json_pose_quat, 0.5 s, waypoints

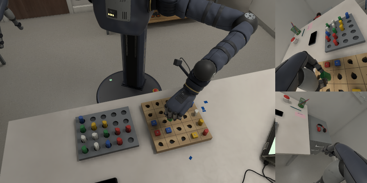R 475 -294 1062, 0 0 -100, 100 0 0, 96, tips 15 -12 123, 21 106 124, 4 106 125, -13 107 122, -28 104 102. L 495 353 848, 0 -1 -100, -84 55 -1, 5, tips 15 -31 124, 16 -58 125, 7 -45 62, -10 -42 56, -22 -42 51. Camera 944 346 1526, -60 -18 -78, -30 96 1
{"right": {"position": [0.475, -0.294, 1.062], "rotation": [0.001, -0.707, -0.707, 0.000], "gripper": 0.096, "thumb": [0.015, -0.012, 0.123], "index": [0.021, 0.106, 0.124], "middle": [0.004, 0.106, 0.125], "ring": [-0.013, 0.107, 0.122], "little": [-0.028, 0.104, 0.102]}, "left": {"position": [0.495, 0.353, 0.848], "rotation": [0.000, -0.477, 0.879, -0.003], "gripper": 0.005, "thumb": [0.015, -0.031, 0.124], "index": [0.016, -0.058, 0.125], "middle": [0.007, -0.045, 0.062], "ring": [-0.010, -0.042, 0.056], "little": [-0.022, -0.042, 0.051]}}

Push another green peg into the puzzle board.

{"left": {"position": [0.473, 0.438, 0.825], "rotation": [-0.003, -0.429, 0.903, 0.000], "gripper": 0.000, "thumb": [0.016, -0.046, 0.120], "index": [0.018, -0.045, 0.121], "little": [-0.021, -0.040, 0.052]}}
